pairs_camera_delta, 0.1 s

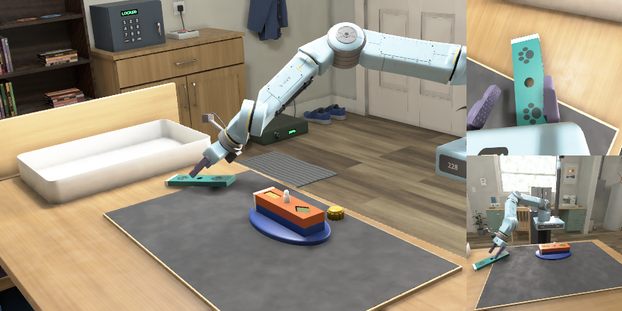R -68 23 1743, -61 61 51, 43 -28 86, 72. Camera 1437, -8 -94 -33

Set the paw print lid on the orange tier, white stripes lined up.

position x=-4 y=+4 z=+2 rotation rx=+0.0 ry=-0.1 rz=+0.0
